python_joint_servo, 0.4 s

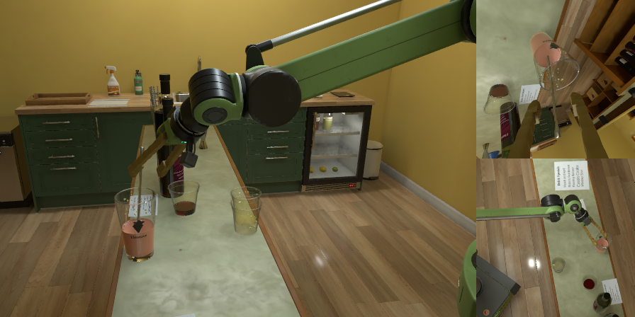R joints -47 28 108 -38 62 -101, 762 560 206, 71 -2 -71, 27 93 24, 51. Torso joints 341. Camera 160 1094 515, 53 -78 -34, -82 -57 1
arm.servo_j([-0.819, 0.493, 1.886, -0.663, 1.077, -1.768])
arm.gripper.move(0.051)
torso.move(0.341)

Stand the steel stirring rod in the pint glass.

arm.servo_j([-0.863, 0.407, 1.794, -0.676, 1.103, -1.730])
arm.gripper.move(0.096)
